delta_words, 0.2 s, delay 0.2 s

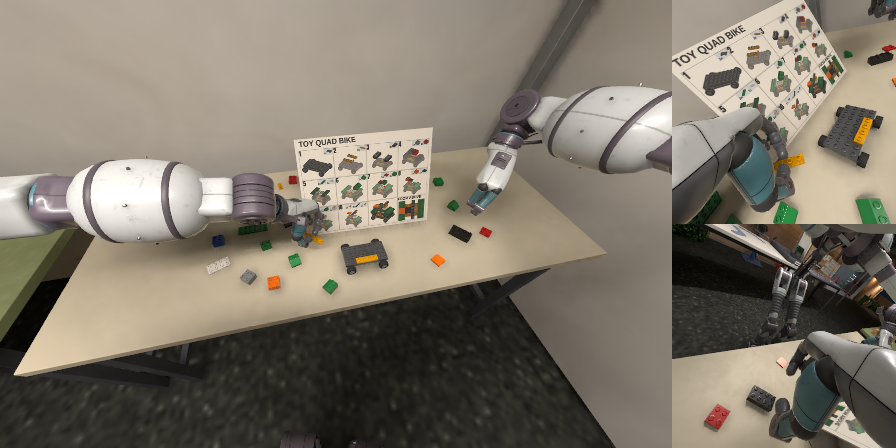R 417 479 462, 1 100 0, -62 1 -78, 26, tips 24 26 133, 25 90 135, 9 55 93. L -73 530 383, 12 98 -13, -34 -8 -94, 0, tips 25 -43 134, 31 -71 136, 9 -56 79. Base. Head 6 51. Camera 606, 0 77 63, 100 0 0

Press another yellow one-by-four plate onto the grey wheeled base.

R right 0t500500500i500500500m499500500 L right 103 down 3 near 2 tipnear 6 ccw 22 tipleft 1 close 1t501486493i499514492m500500500 B500500500
